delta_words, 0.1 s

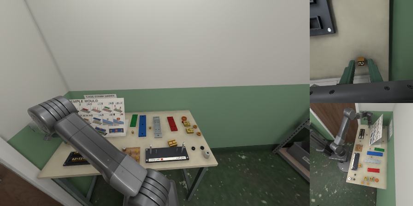R -599 655 483, 0 100 0, -100 0 -5, 28. Base. Camera 678, 0 56 83, 100 0 0

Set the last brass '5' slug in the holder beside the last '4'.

R right 0 tipaway 0 close 28 B500500500
